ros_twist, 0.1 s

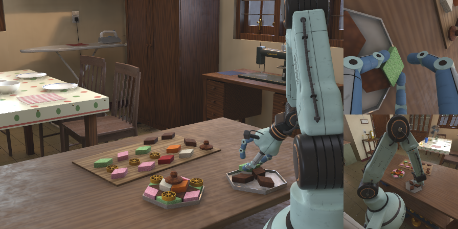R -372 -338 41, -6 -65 -76, -91 -28 31, 38, tips 0 -29 147, 18 11 144, -26 16 146. Base. Camera 846 243 551, -78 -57 -25, -59 81 -1

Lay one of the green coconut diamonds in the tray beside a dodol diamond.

twist: {linear: {x: -0.001, y: 0.000, z: -0.017}, angular: {x: 0.00, y: 0.00, z: 0.00}}
gripper: {position: 0.023}
thumb: {thumb_x: 0.000, thumb_y: 0.000, thumb_z: 0.000}
index: {index_x: 0.000, index_y: 0.000, index_z: 0.000}
middle: {middle_x: 0.000, middle_y: 0.000, middle_z: 0.000}
cmd_vel: {linear: {x: 0.000, y: 0.000}, angular: {z: 0.00}}
